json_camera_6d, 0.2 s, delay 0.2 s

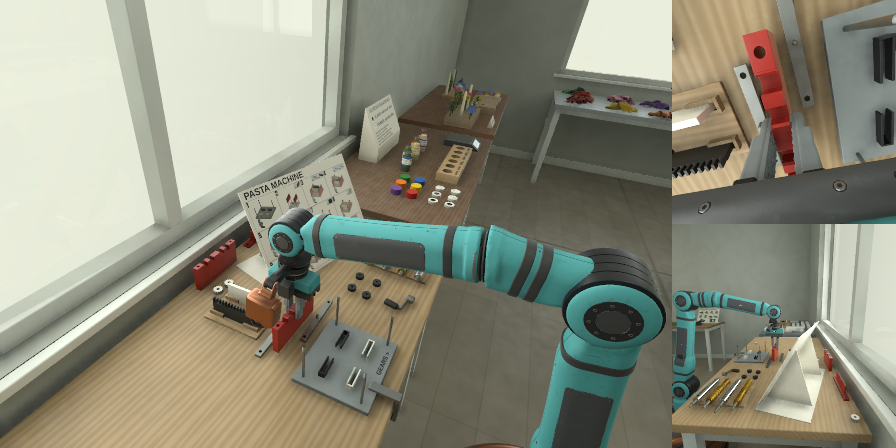R -99 207 917, -5 85 53, 89 28 -36, 16. Base. Camera 740, 6 -85 -53
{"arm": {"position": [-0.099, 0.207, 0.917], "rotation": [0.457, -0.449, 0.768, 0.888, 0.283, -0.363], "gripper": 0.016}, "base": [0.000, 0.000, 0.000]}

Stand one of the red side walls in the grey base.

{"arm": {"position": [-0.067, 0.153, 0.938], "rotation": [0.678, -0.355, 0.644, 0.733, 0.390, -0.557], "gripper": 0.000}, "base": [0.000, 0.000, 0.000]}
